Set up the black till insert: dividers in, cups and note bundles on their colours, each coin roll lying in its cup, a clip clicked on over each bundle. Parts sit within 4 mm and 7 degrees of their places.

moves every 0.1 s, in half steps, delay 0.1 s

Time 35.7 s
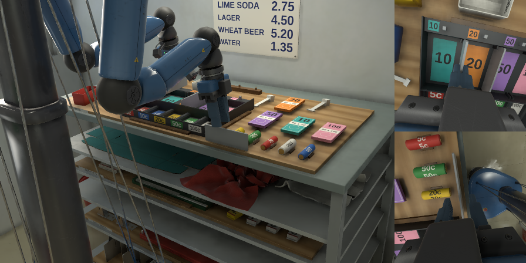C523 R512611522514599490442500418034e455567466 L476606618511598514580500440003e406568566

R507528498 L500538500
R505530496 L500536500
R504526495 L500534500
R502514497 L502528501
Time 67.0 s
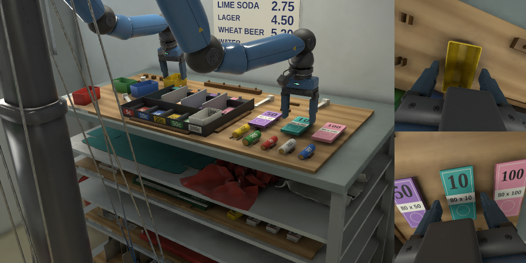C523 R572619544500600500582500442076e502556504 L471617670508598515588500453078e419544597

L500504500
hold
hold
L498500499500500500476
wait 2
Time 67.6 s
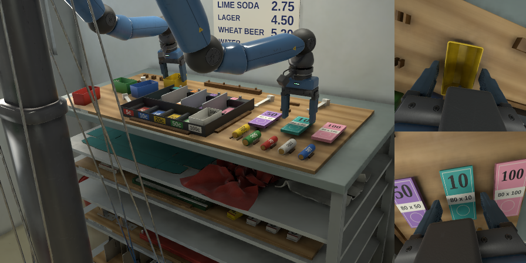C523 R572619544500600500582500442076e502556504 L470618670508598516588500453078e419544598

hold
hold
hold
L500482500
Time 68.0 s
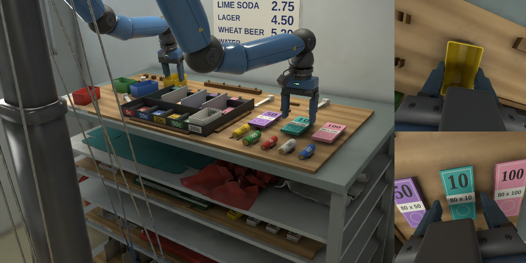C523 R572619544500600500582500442076e502556504 L470618670508598516588500453057e419544598

L500454500500500500496
L501430488
L501416468
L500430440500502500500
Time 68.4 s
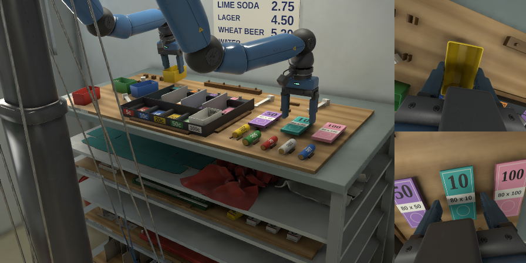C523 R572619544500600500582500442076e502556504 L471607668509598516588500453057e418545596

L499462412499506502500
L500490394499506502500
L501498390500506500500
L501502390500506500500
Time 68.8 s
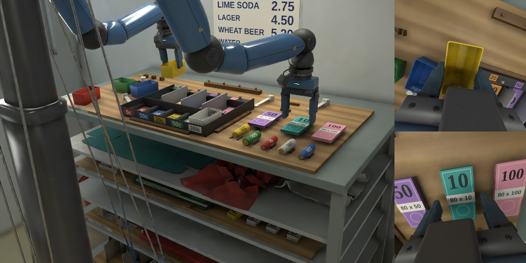C523 R572619544500600500582500442076e502556504 L471600645509598516586500450057e411555579

L501502390497506500500
L501502390497506500500
L502502388
L502502388500504500500
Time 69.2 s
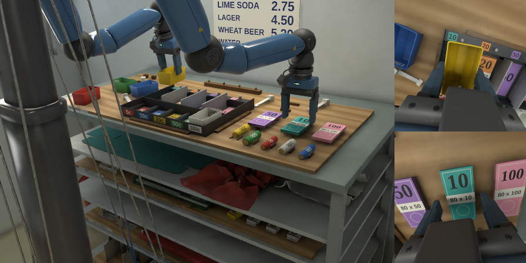C523 R572619544500600500582500442076e502556504 L471600624510598515585500447057e405559569

L502502388500506500500
L501502390500506500500
L501502390497506500500
L502502391497506500500
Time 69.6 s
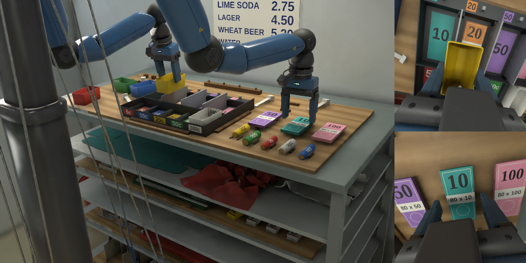C523 R572619544500600500582500442076e502556505 L471600600510598515582500443057e397562558

L502502391
L501508406500504500500
L502518428
L501518456498502499500
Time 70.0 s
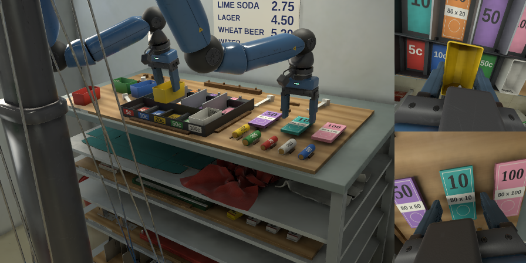C523 R572619544500600500582500442076e502556505 L472601579510598515581501441057e390563554

hold
L500502497
hold
hold
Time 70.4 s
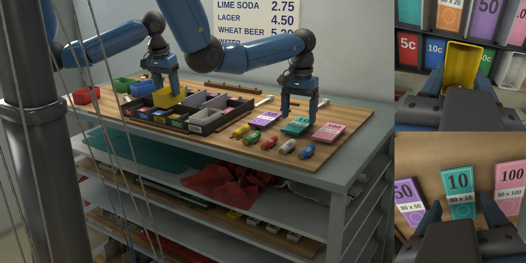C523 R572619544500600500582500442076e502556504 L472603575511598514580500440057e388563553

R500508497500502500500 L501516498
R501518496500506500500 L501532498
R500522497 L500538500
R500518500 L500536500
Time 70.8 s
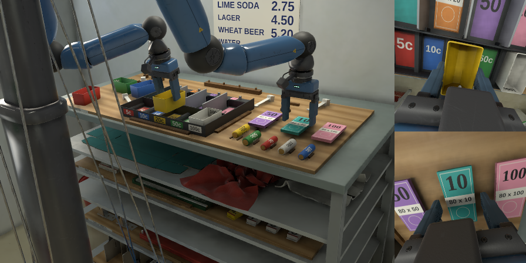C523 R572622543500600500580500440076e502556504 L472609575511598514580500440057e388563553

R500510500 L500536500
L500534500
L498526499
L498518499
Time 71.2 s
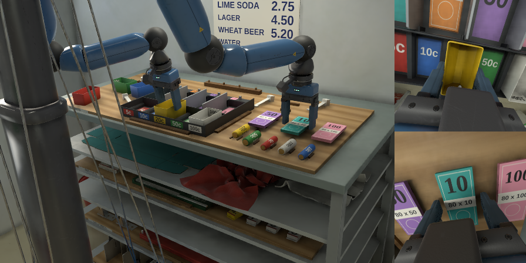C523 R572623543500600500580500440076e502556504 L472616575511598514580500440057e387563553

L500510500
hold
hold
L500500500
hold
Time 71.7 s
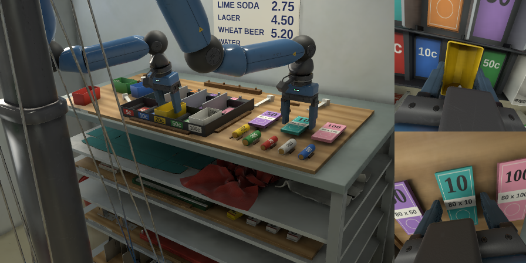C523 R572623543500600500580500440076e502556504 L472617575511598514580500440057e387563553

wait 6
R500500500500500500460 L500500500500500500510
R500500500500500500460 L500500500500500500505
R500500500500500500460
hold
hold
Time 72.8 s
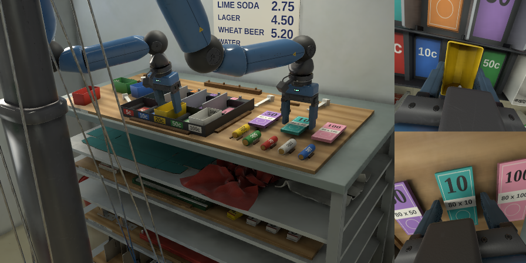C523 R572623543500600500580500440072e502556504 L472617575511598514580500440062e387563553

R500498500500500500460
R500498500500500500490
R500498500501500498490
R500492500500500500490 L500492500
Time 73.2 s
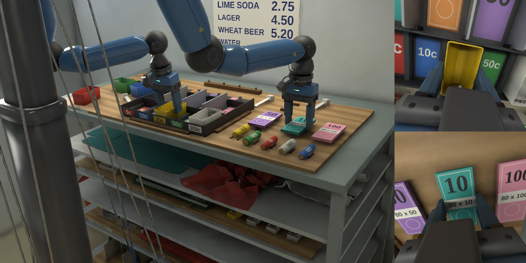C523 R572623543500600500580500440057e502556504 L472618575511598514580500440062e387563553

R497466500500500500500 L497466500
R494440505 L491444506
R473430519 L466444525499498502500
R448434536 L440458542498496503516
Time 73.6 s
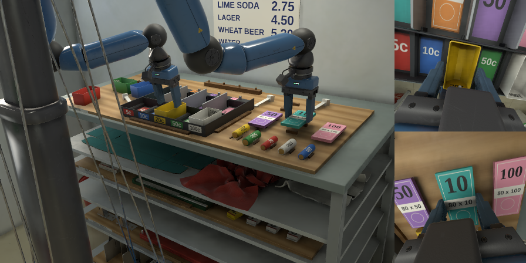C523 R571616544501600500580499440057e501557504 L471611575511598514580500440062e387563553

R427460550 L422478553496494502500
R417486560 L412496559496494502500
R413498565 L413502562496494502500
R412502563 L413504562498494503500
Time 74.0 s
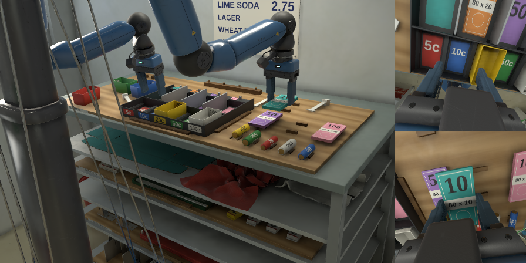C523 R554607556501600500580499440057e492559505 L453605588509599511583499444078e376562547

R413502562 L414504560496494505500
R413502562 L414502563496494505500
R414500563 L414502563498494503500
R413500565 L413504562498494503500
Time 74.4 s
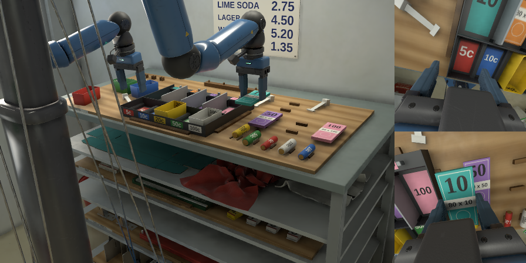C523 R535608570501600500580499440057e486560507 L434606601506599508585499448078e375562541

R413500565 L413504562496494505500
R413500565 L412502563496494505500
R413500565 L412502563496494505500
R413500565 L414504563496494505500
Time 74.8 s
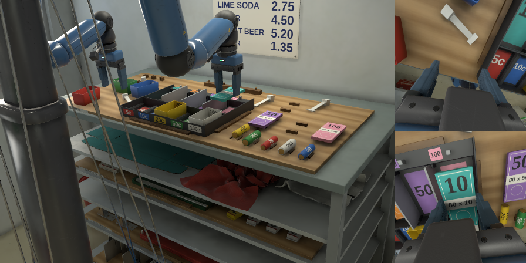C523 R518608582501600500580499440057e483559511 L417606613505600505587498451078e379562540

R412500563 L414504563496494505500
R413500562 L412502563496494505500
R414500563 L412502563496494505500
R413498565 L417506560496496505500
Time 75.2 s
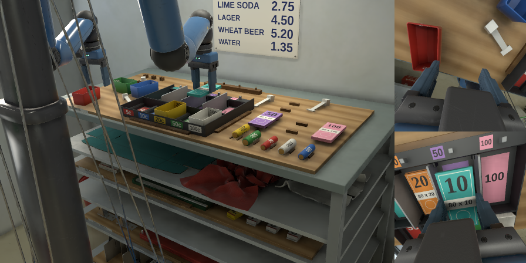C523 R496608598501600500580499440057e478556522 L396607628502600501590499455078e386563551

R412498563 L438520546498496503500
R414500563 L463530529
R414500563 L483520512
R418500558
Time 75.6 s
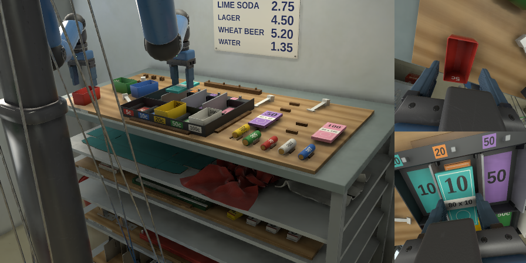C523 R479608610501600500580499440057e474552531 L385611636501600499591499458078e386563557

R436510544 L500498500
R457516530
R479512514
hold
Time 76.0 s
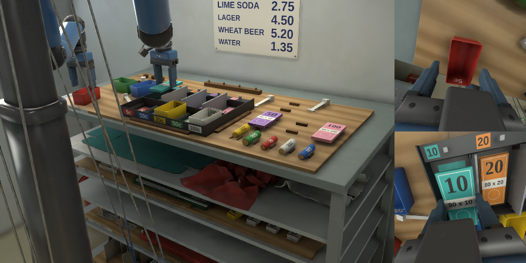C523 R465610621501600500580499440057e469545541 L384612637500600500591500458078e386563557

hold
R503498500
hold
R500502500 L500502500
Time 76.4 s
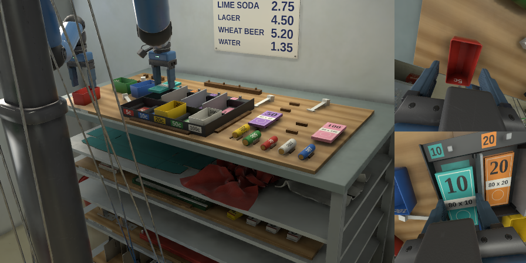C523 R464611621500600500580500440057e469545542 L384612637500600500591500458078e386563557

R499518502 L503512502
R499532504 L506522502
R499536504 L504526501
R500534500 L501522498
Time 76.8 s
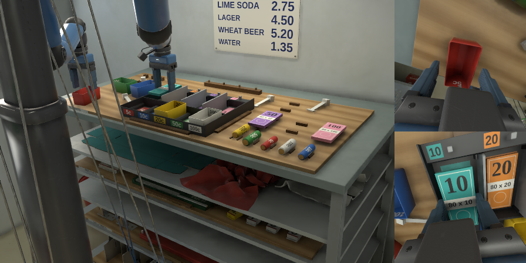C523 R464615622500600500580500440057e469544543 L385614637500600500591500458078e386563558

R501532498
R502528497 L500502500
R502524497
R501520498
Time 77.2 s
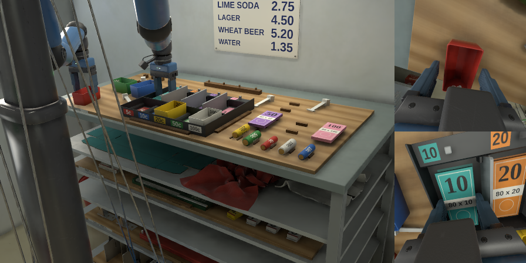C523 R464622622500600500580500440057e469543545 L385617637500600500591500458078e386563557

R500510500
hold
R500500500
hold
R500500500500500500510 L498498499499500502476
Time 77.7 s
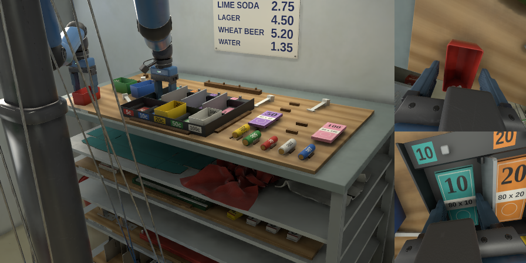C523 R464625622500600500580500440057e469542545 L385617637500600500591500458078e386563557

R500500500500500500504
L500500500
hold
hold
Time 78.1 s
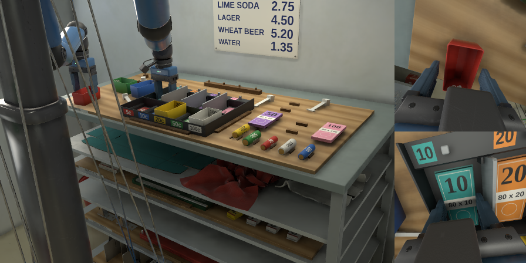C523 R464625622500600500580500440059e469542545 L385617637500600499591500458074e386563558

hold
hold
hold
R500498500 L501492498502500501496
R499484502 L501466498
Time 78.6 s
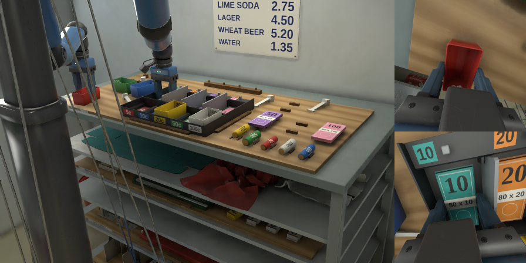C523 R464625622500600500580500440060e469542545 L385617637500600499591500458057e386563557

R496464502 L504438498
R496440502 L518420489
R504428495 L538420473498502499500
R525428481 L562448454498508499500
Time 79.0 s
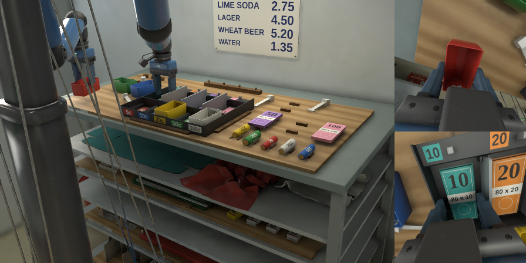C523 R464618622500600500580500440061e469544544 L387605636499600500591501458057e386563557

R547438465 L582480442500510500500
R566466450 L590496435500510500500
R580492441499500502515 L591502436498510499500
R586504437 L591504436498510499500
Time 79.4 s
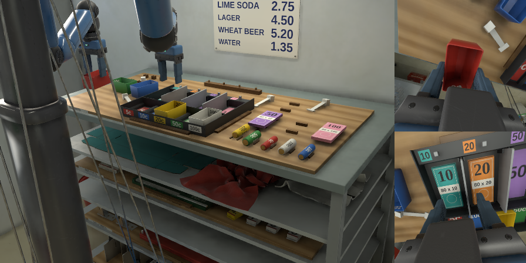C523 R475605614500600500580500440061e474551532 L405598623499600500587501451057e384563548

R586504437498500499500 L590502438500510497500
R584504439 L590502438500508497500
R583504437 L590502438498508499500
R583502437 L590502435498510499500
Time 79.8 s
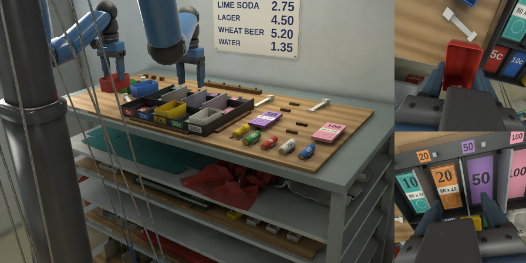C523 R494606600500600500580500440076e479556521 L425599609499600500584501446057e381563547

R584502439 L586506440498510499500
R584502439 L568514454498506499500
R584502439 L546520470498504499500
R583504437 L522514484
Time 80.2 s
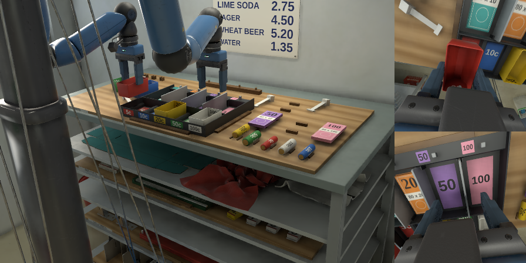C523 R513606586500600500580500440076e483559512 L441601598499600500580501441057e382563549

R582502439 L506504495
R582502439
R583502437
R584502439
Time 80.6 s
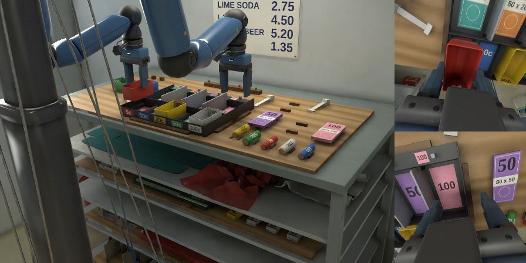C523 R531607572500600500580500440076e486560507 L443602597499600500580500440057e382563549

R582506442
R568524451
R549544465
R523552483
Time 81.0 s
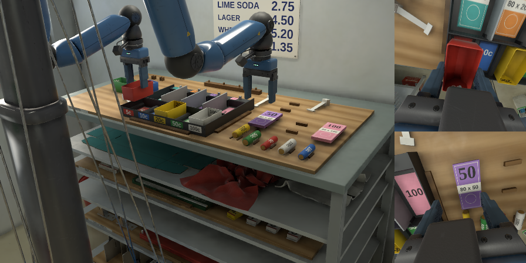C523 R547611560499600500580500440076e491559505 L443602597499600500580500440057e382563549

R506546495
R498526499
hold
R498500499500502500500
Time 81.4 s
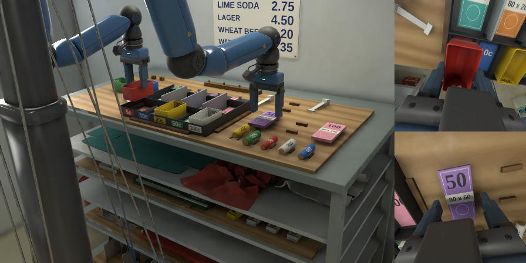C523 R549619559500600500580500440076e491559505 L443602597499600500580500440057e382563549

R500500500
hold
R500504500 L500504500
R500518500 L500518500501500498500
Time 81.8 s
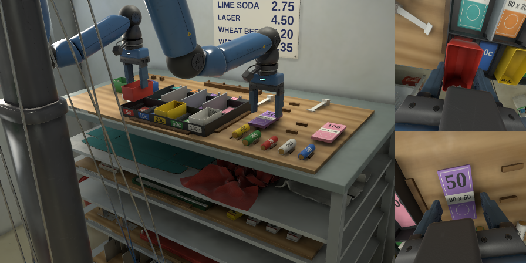C523 R549619559500600500580500440076e491559505 L443602597499600500580500440057e382563549

R498530499 L500532500
R498520499 L500538500
L500536500
R500500500 L498534499
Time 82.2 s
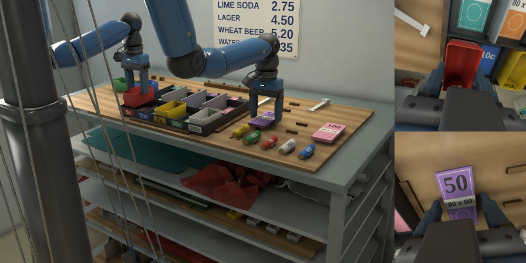C523 R549623559500600500580500440076e491559505 L443608597500600500580500440057e381563548

L498532499
L500526500
L500518500
L500510500
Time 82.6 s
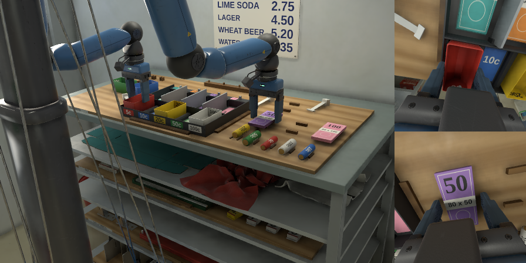C523 R549623559500600500580500440076e491559505 L443616597500600500580500440057e380563548

hold
hold
L500500500
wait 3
R500500500500500500460 L500500500500500500510
R500500500500500500460 L500500500500500500505
R500500500500500500460
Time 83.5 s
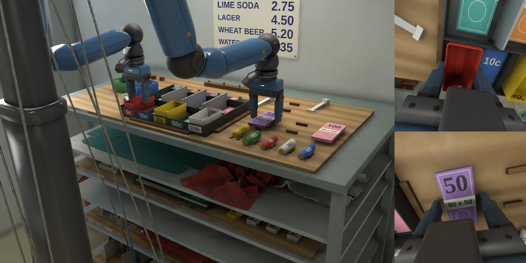C523 R549624559500600500580500440076e491559505 L443616597500600500580500440057e380563548

hold
R500500500500500500460
R500498500500500500490
R500496500500500500490 L500496500
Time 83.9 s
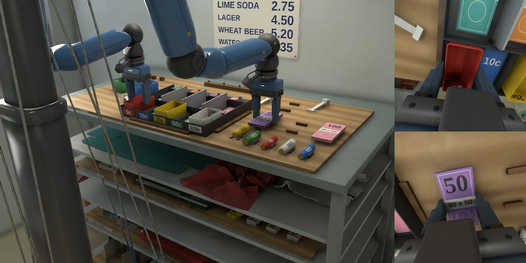C523 R549624559500600500580500440057e491559505 L443616597500600500580500440062e380563548

R500472500500500500490 L499472502
R496444502 L498446509
R478428516 L496448542502504501500
R456430532 L495466579502510501516
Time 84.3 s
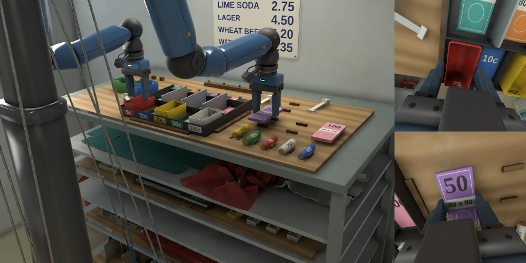C523 R548615559500600500580500440057e490559505 L443609599500600500580500440062e382563550

R434454548 L495484602500512500500
R420484559 L494498611500512500500
R414498563 L492504612500514500500
R413500565 L494506611500514500500
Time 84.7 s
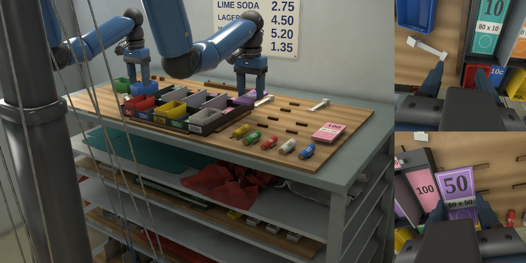C523 R533607570500600499580499440057e486560507 L442606621500600500574500433062e393562562

R413500562 L493504608502512501500
R413500562502498501500 L493506605502512501500
R414500563 L495518582500510500500
R416502561 L498530556500506500500
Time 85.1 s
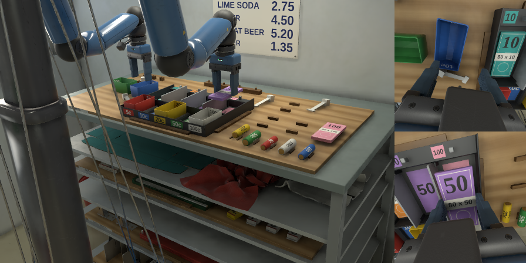C523 R514607584500600499580500440057e482559513 L440608644500600500567500426078e400558577

R432510549 L499524527
R453518532 L500508507503502500500
R476514515
hold
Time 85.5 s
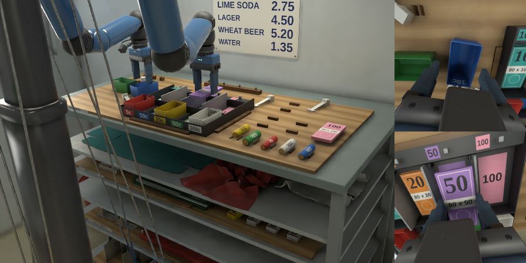C523 R501610594500600499580500440057e480558517 L440612650500600500566500424078e401557580

hold
hold
hold
hold
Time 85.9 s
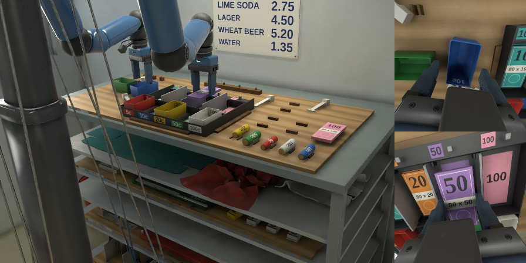C523 R501611594500600500580500440057e480558517 L440612649500600500565500424078e401557580

R499510502505500506500 L502514497500496500500
R498520503510502513500 L505526496
R496524502509502512500 L505530496500498500500
R496524502505500506500 L501526498
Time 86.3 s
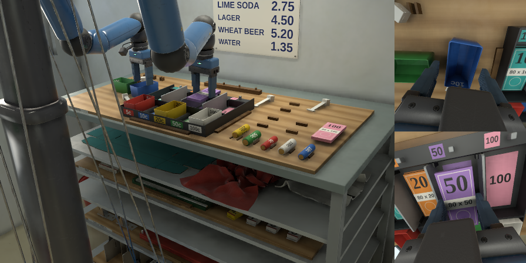C523 R500613595494600504579508440057e481558515 L440616649500600500567500426078e401557580

R496524502 L500516500
R496522502
R497518500
R501510498
